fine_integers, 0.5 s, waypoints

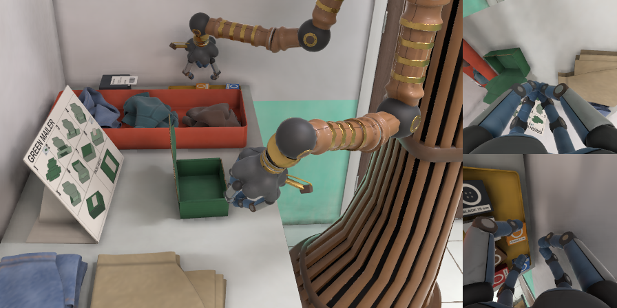R 563 -627 101, -4 -57 -82, -74 -54 40, 52, tips 0 -60 179, 9 -1 171, -1 12 173, -60 0 179. L 517 397 198, 36 -42 -83, -45 70 -55, 0, tips 0 7 179, 11 -1 181, 3 -12 181, -7 -4 179. Base. Camera 628 1433 976, -8 -84 -53, -100 8 2
56318,-62673,10057,23343,-10537,2815,5241,0,-5994,17900,916,-93,17142,-81,1207,17284,-6004,27,17896,51684,39730,19829,-8272,26797,-7844,0,0,652,17902,1059,-74,18108,339,-1220,18097,-700,-436,17889,0,0,0

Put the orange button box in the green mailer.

56240,-62996,8169,23136,-10491,2944,3132,0,-5992,17903,-735,3,16229,9,-399,16470,-5932,27,17892,51660,39740,19829,-8273,26798,-7853,0,0,-2008,16044,-3094,22,14856,39,2930,14946,2955,-39,15041,15,-11,-2
